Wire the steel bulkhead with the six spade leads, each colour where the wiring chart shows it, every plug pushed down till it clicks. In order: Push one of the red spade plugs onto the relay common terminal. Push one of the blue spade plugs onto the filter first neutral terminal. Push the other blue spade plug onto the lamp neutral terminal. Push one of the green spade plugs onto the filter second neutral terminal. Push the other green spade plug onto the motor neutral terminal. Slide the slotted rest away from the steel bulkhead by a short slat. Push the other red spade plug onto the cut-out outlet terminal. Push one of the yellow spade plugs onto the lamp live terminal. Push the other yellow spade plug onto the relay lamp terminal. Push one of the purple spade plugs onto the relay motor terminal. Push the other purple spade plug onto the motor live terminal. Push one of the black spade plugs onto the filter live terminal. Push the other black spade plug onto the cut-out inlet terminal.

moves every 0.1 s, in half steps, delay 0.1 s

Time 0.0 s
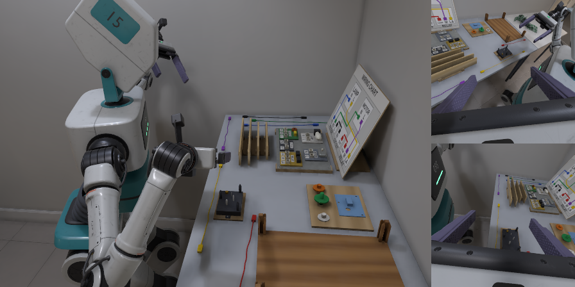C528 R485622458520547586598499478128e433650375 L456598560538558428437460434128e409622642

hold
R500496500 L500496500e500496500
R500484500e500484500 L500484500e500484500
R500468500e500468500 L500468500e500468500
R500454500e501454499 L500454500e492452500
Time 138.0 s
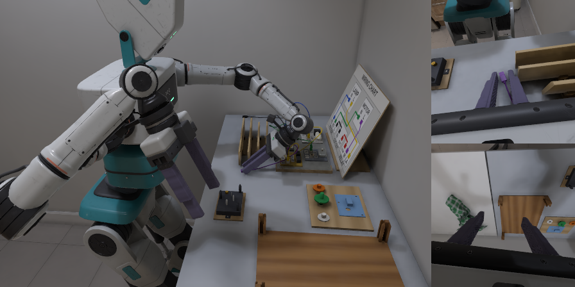C528 R489610390541590486532500595089e408591366 L517674518428568509512500599025e523602568

hold
hold
hold
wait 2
L501480501499500496500
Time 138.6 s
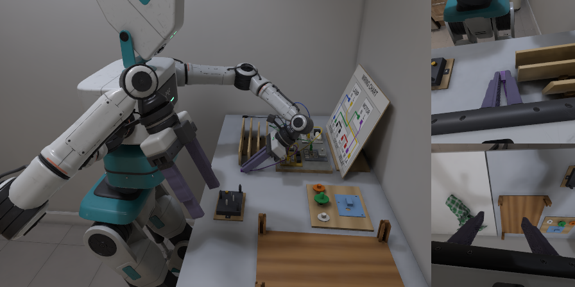C528 R489610390541590486532500595089e408591366 L517674518428568509512500599012e523602568

L504460499498502490500
L515452493497502480500
L527452487495502470500
L539456482494502466500
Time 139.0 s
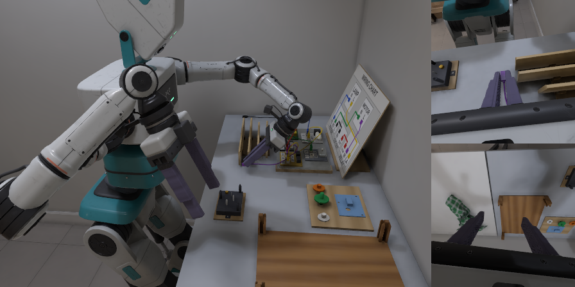C528 R489610390541590486532500595089e408591366 L521665517439579508513500599012e523593573

L546462481494502466500e496444507
L552468481494502466500e494450506
L556470482494502463500
L558474483494500463500
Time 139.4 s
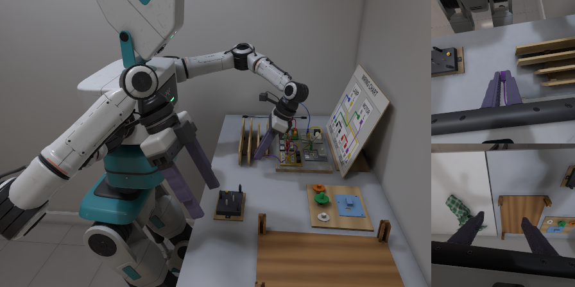C528 R489610390541590486532500595089e408591366 L532657513462592505515500599012e522582575

L558476486494500463500
L558478489494502463500
L559480490494500463500
L559484493492500465500
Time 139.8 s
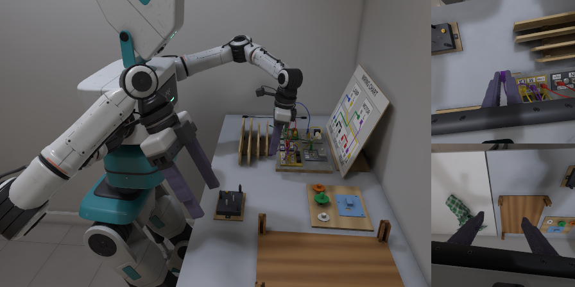C528 R489610390541590486532500595089e408591366 L545652511489599502515500599012e520577577

L559486496492500465500e492476514
L559488499494500463500
L559488504494500463500
L558492509494500463500
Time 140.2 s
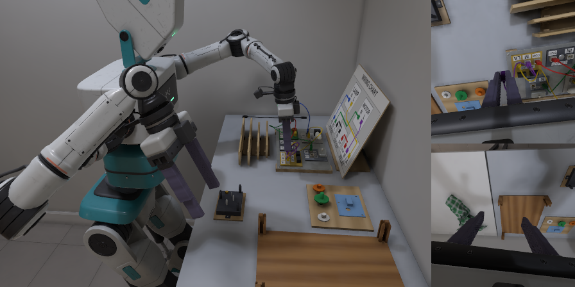C528 R489610390541590486532500595089e408591366 L558649511517599497516500599012e518573582

L558496514495500465500
L557498522495500465500
L554500530494500463500
L552506541494500463500e483508550
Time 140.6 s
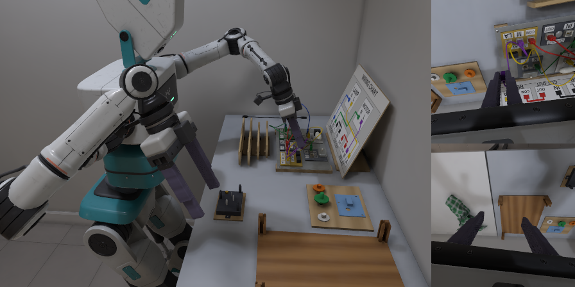C528 R489610390541590486532500595089e408591366 L570649516543590494515500599012e516573589

L548512551492500465500e478516557
L538522559494500466500e476528563
L529536559495500470500e478536554
L521542539495500479500
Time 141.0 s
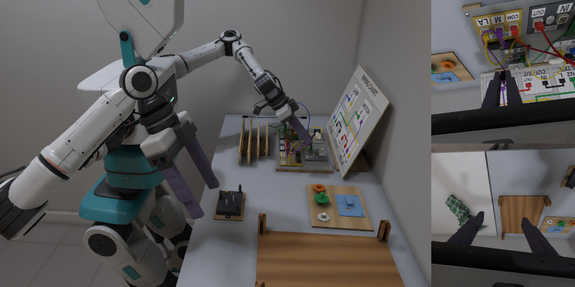C528 R489610390541590486532500595089e408591366 L579654528563577490516500599012e511579602

L514544517498500487500
L511538505
L508528500
L504516499
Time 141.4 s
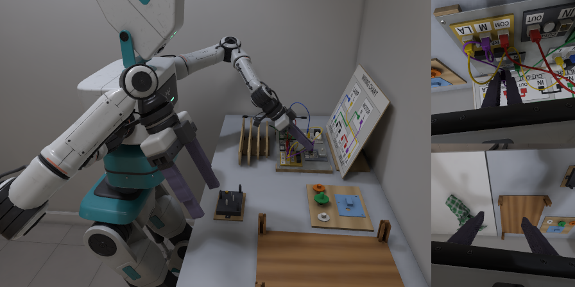C528 R489610390541590486532500595089e408591366 L581662530568573489516500599012e511584602

hold
hold
hold
hold
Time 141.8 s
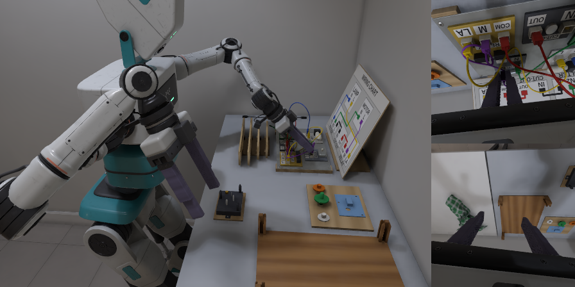C528 R489610390541590486532500595089e408591366 L581663530568573489516500599012e511585602

L499506501
L499514501
L499514501
L500510500
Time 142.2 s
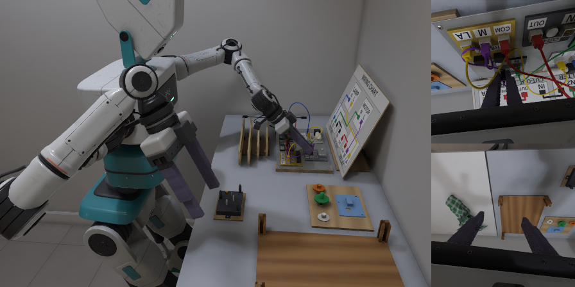C528 R489610390541590486532500595089e408591366 L581665530568573489516500599012e512586602

L500508500
L499508501
L499508501
hold
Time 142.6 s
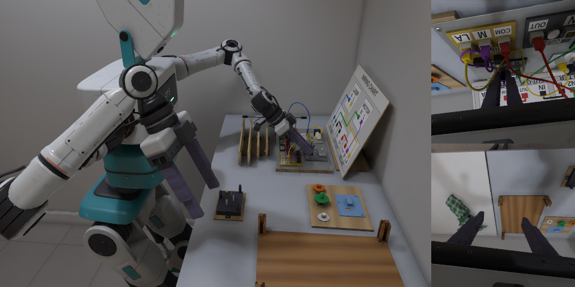C528 R489610390541590486532500595089e408591366 L581666530568572489516500599012e512587602

hold
L499510501
L499512501
L499516501
L499518501
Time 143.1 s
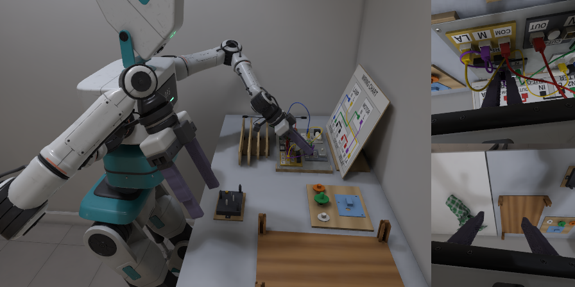C528 R489610390541590486532500595089e408591366 L581666530569572489516500599012e512587602

L499518501
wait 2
L499520501
L499524501
L499528501
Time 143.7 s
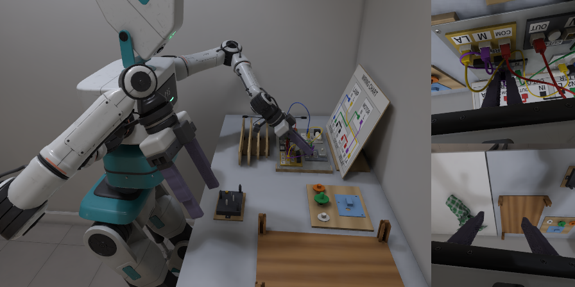C528 R488610390541590486532500595089e408591366 L581666530569571489516500599012e512588602

L499530501e505502491
hold
hold
hold
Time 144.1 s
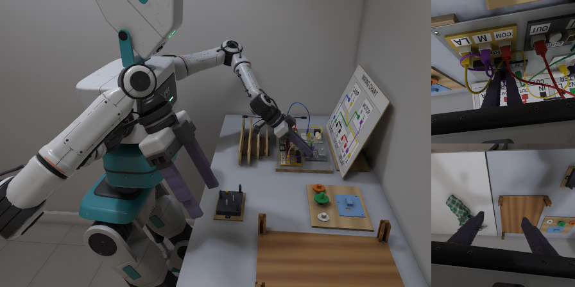C528 R488610390541590486532500595089e408590366 L581667530570571489515500599012e512587602

hold
L499516501
L499506501500500506510
L499504501500500506507
hold
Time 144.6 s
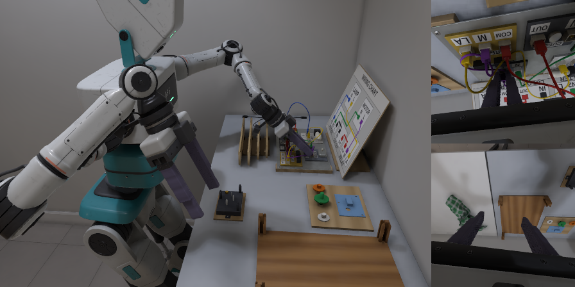C528 R489610390541590486532500595089e408591366 L581667530568572489515500599013e512587601

hold
L499498501
L487484502
L476464505
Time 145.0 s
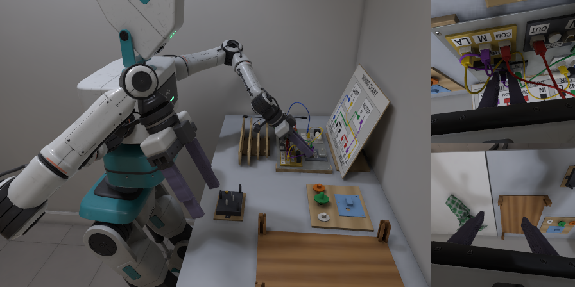C528 R489610390541590486532500595089e408590366 L580667530567573490515500599019e511586602

L469438509
L471420510e474458527
L476418516504502510500
L485424522510504521504
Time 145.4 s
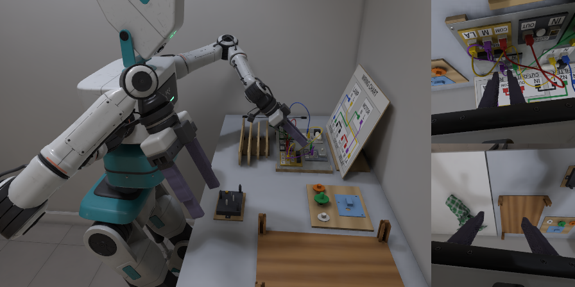C528 R489610390541590486532500595089e408591366 L574653532567574489516500599019e506578608

L486432526515508528500
L485444527516508532506
L484456531518508534500
L482464539518510534500
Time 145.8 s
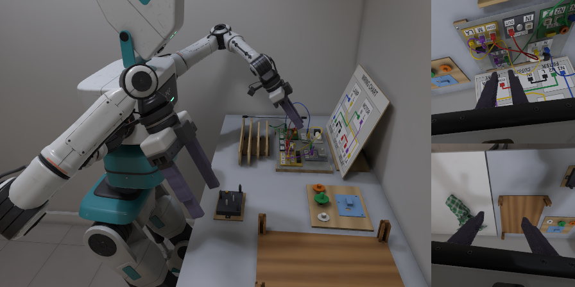C528 R489610390541590486532500595089e408591366 L571639538549587494522494597025e503570608

L481472546516510535500
L480478550515508534503
L477486556516508532500e503486489
L476492563516508532500e503490491
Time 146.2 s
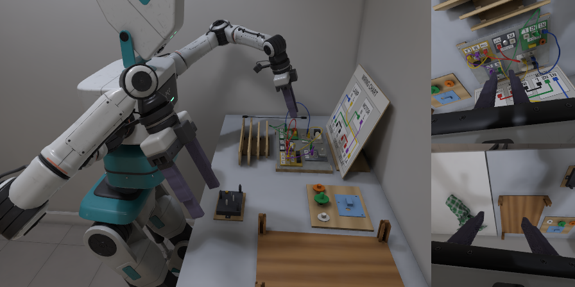C528 R489610390541590486532500595089e408591366 L566633549525597502531490595028e503567606

L475498570516508532500e503496494
L472506578518508534503
L471512585519510532500
L468518591519510532500
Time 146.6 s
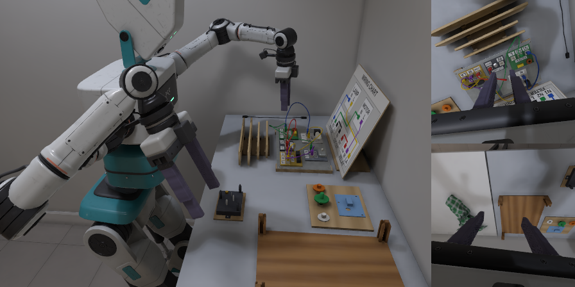C528 R489610390541590486532500595089e408591366 L560633565500599513540488591031e504567606

L465522597518508531500
L465528600516508532500e497514511
L465530600515508531500e497514511
L464532601516508529500e496518513
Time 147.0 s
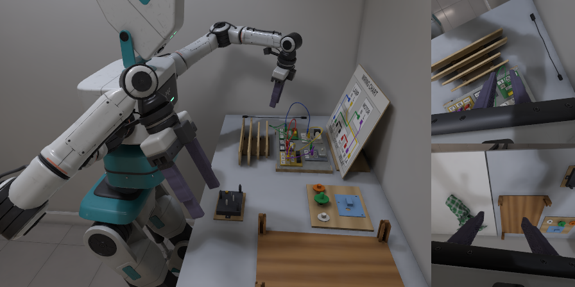C528 R489610390541590486532500595089e408591366 L552638586477594525550489586031e503571609

L462534600516508527500e493520516
L465536597515506525500
L465538597513506524500
L465540597513508524500
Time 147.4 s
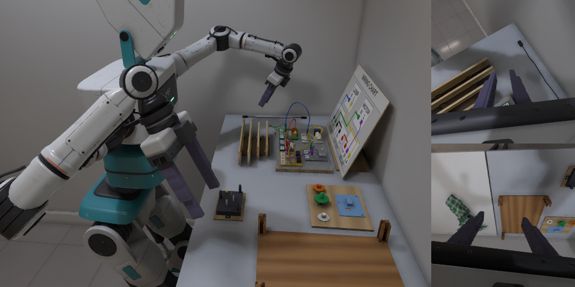C528 R489610390541590486532500595089e408591366 L543646608460585536556492582031e501576613

L465542594513508524500
L466542590515508525500
L469542584515506525500e508522494
L473540571513506524500
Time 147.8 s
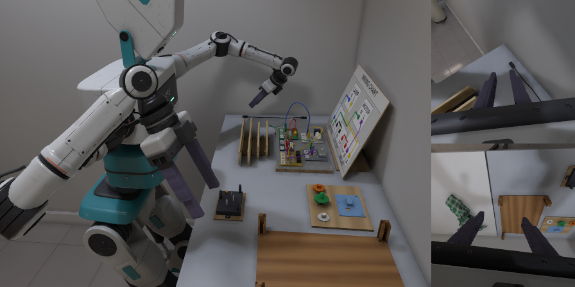C528 R489610390541590486532500595089e408591366 L535655628447572545562496579031e502582613

L481536551512508522500
L489530531512508520500e521538481
L496518516509504511500e511528488
L499506504503502503500
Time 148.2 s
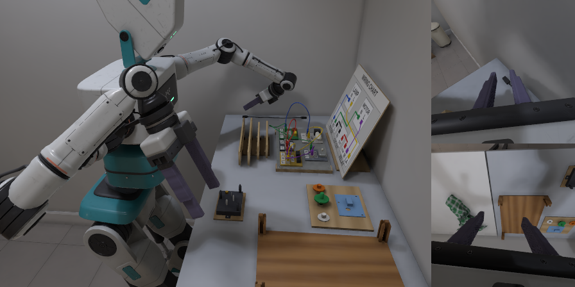C528 R489610390541590486532500595089e408591366 L531662638438558553566500575031e506589610

hold
hold
L496514507
L490530513
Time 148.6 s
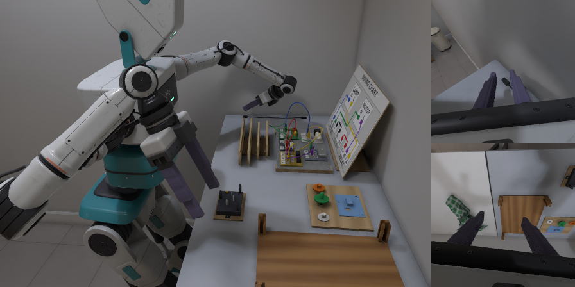C528 R489610390541590486532500595089e408591366 L531663638439558554566500575031e506590610

L490534513500502500500
L493532510
L494526506
L497522503
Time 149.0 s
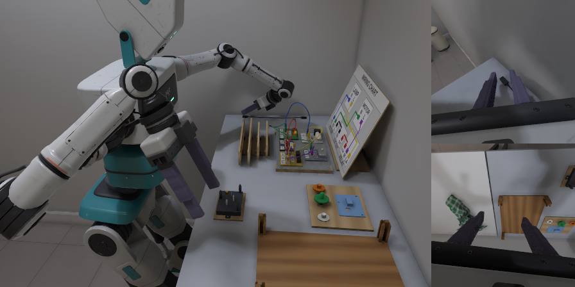C528 R489610390541590486532500595089e408591366 L529670641439557555567500574031e506593611

L499518501e500518500
L499514501e501518501
L499508501e499506501
Le499502501
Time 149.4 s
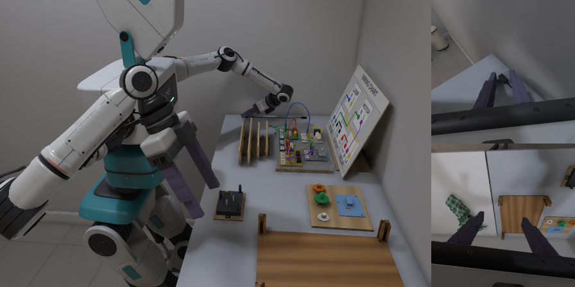C528 R489610390541590486532500595089e408591366 L528674641439557555567500575031e506596611

hold
L500500500500500500469
hold
hold
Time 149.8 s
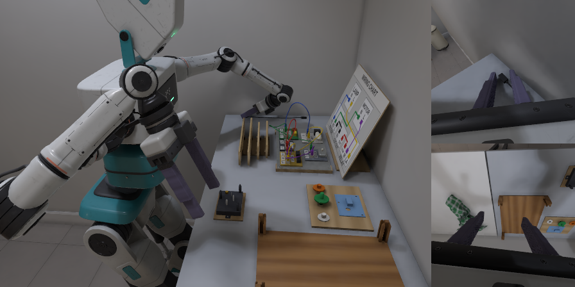C528 R489610390541590486532500595089e408591366 L528674641439558555567500574031e505596611

hold
hold
hold
hold
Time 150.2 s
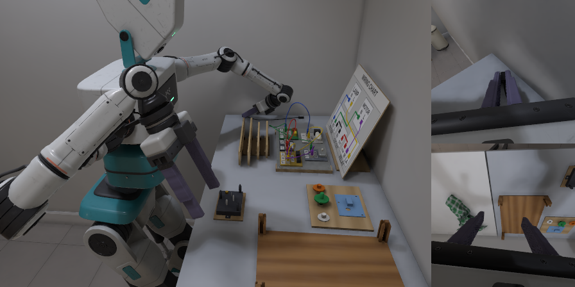C528 R489610390541590486532500595089e408591366 L528674641439558555567500574012e505596611

hold
L499482499497500497500
L493464499493500493500
L473460493484496485500
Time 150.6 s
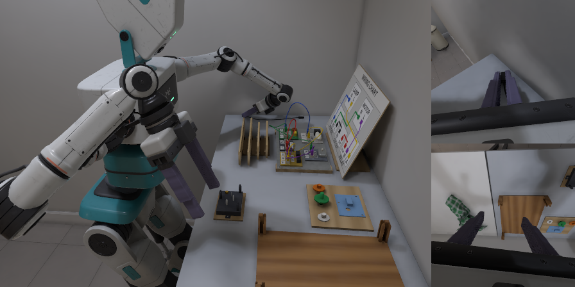C528 R489610390541590486532500595089e408591366 L528671641440559554567500574012e502593614

L452468487477492478500
L436476480475490474500
L430482475477486475500
L429484473478484476500
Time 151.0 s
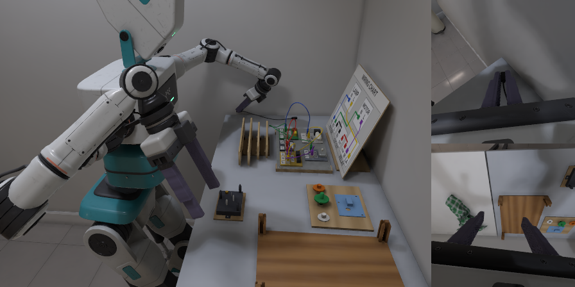C528 R489610390541590486532500595089e408591366 L517664637451577540563499578012e478590631

L432488473478482476500
L434490476481478476500
L439488477483476478500e391534518
L444488477484476476500e395522508
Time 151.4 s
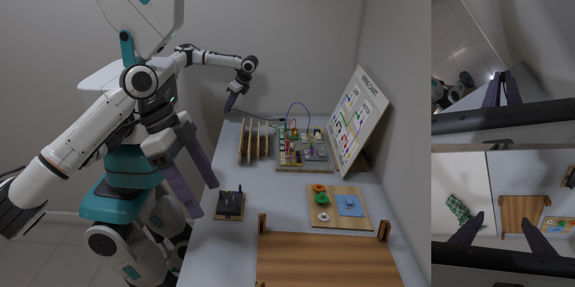C528 R489610390541590486532500595089e408591366 L503662631464591522551500586012e452599638

L450486477487478476500e400514501
L457482475487478476500e402504495
L463478472487480473500e404498488
L471470469487484471500e405496481
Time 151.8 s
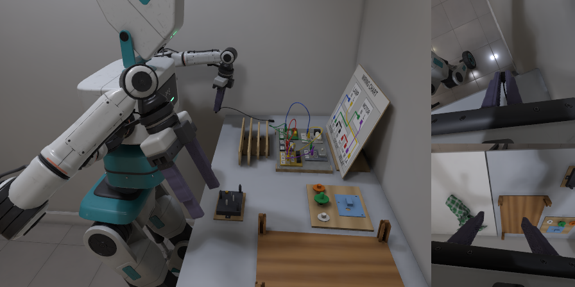C528 R489610390541590486532500595089e409591366 L492658626481598508536500593012e430601636

L482460466488488469500e412490476
L503448462487498468500e435478479
L526438456485508469500e462482488
L550436448487514473500
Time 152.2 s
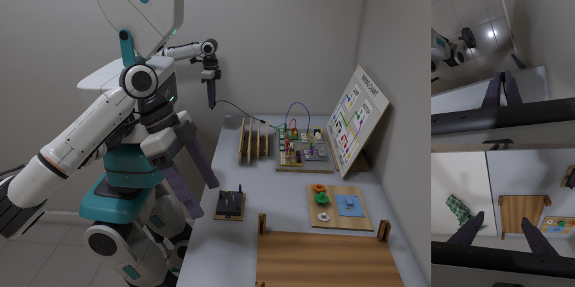C528 R489610390541590486532500595089e409591366 L491648618505600499531500595012e415597631

L570442445490516476500
L584464442491512483500
L589488442494506489500
L589508442497498492500
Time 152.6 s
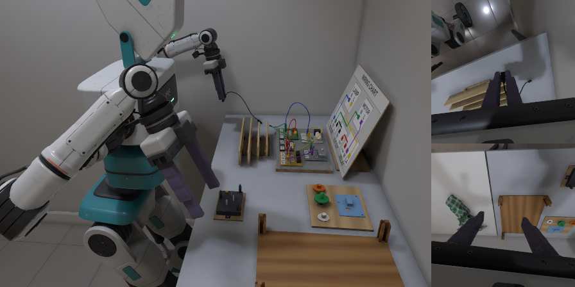C528 R489610390541590486532500595089e409591366 L507638606520598491540501592012e429596636

L587522445497490494500
L585532446499486496500
L585538446500484494500
L585542446498482493500
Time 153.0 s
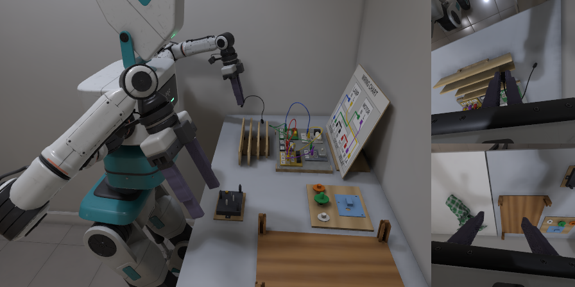C528 R489610390541590486532500595089e409591366 L526643594523597491534501594012e450593638

L585540449497482492500
L588538449497484486500
L591534449495486479500
L590532453494488472500e546504486
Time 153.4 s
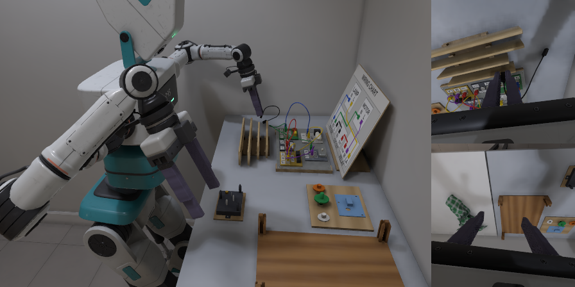C528 R489610390541590486532500595089e409591366 L546651582532595492522501598012e469594635

L583532460494490466500e532504489
L563534472494494466500e515506495
L544534484497498472500e503508500
L525532494497500483500e500506500
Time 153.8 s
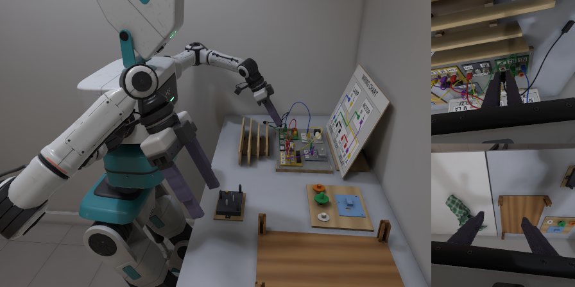C528 R489610390541590486532500595089e408591366 L562658574552585491516500599012e473595633

L513528498e504504499
L507516501
hold
hold
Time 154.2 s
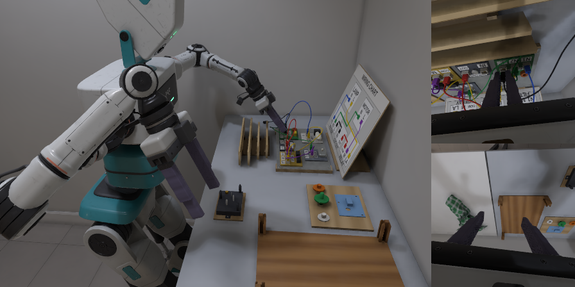C528 R489610390541590486532500595089e408591366 L565663574557582490516501599012e474596633

hold
hold
hold
hold
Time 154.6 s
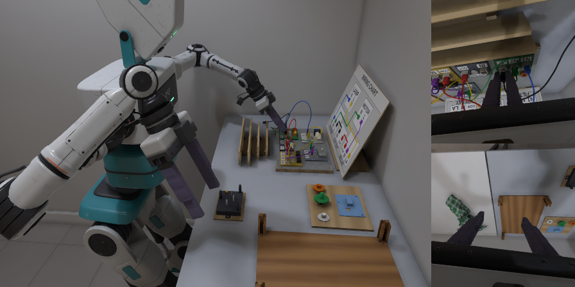C528 R489610390541590486532500595089e408591366 L565663574556582490516501599012e474596633

hold
hold
hold
hold
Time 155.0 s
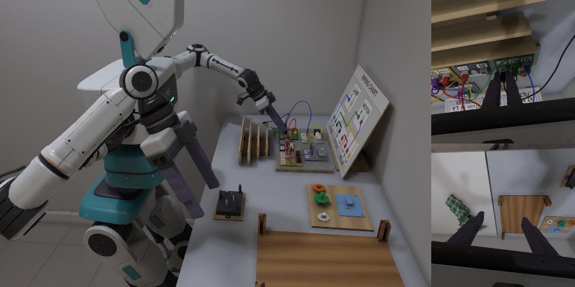C528 R489610390541590486532500595089e408591366 L565663574556582490516501599012e474596633

hold
hold
hold
hold
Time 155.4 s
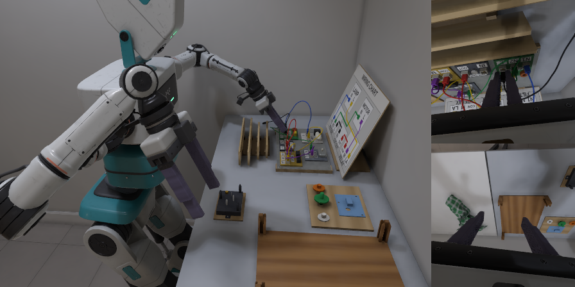C528 R489610390541590486532500595089e408591366 L565663574557582491516501599012e474596633

hold
hold
L500506500
L500512500
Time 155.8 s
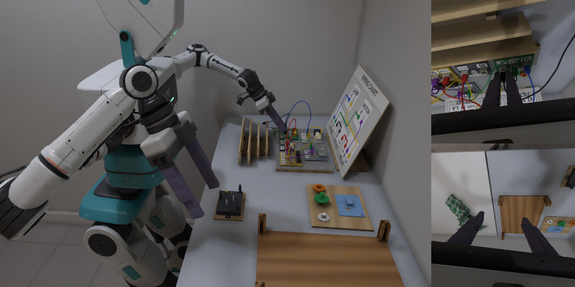C528 R489610390541590486532500595089e408591366 L565663574557582490516501599012e474596633

L500514500
L500512500
L500512500
L499516501
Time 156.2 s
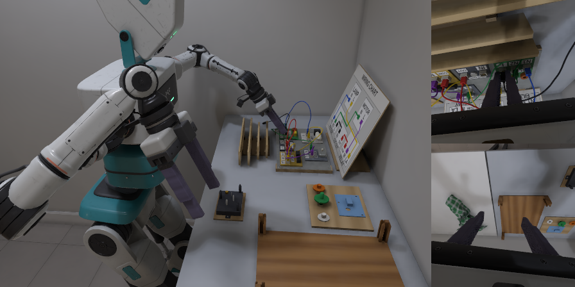C528 R489610390541590486532500595089e408591366 L565665574557582491516500599012e474596633

L499518501
L499524501
L499528501
L499530501
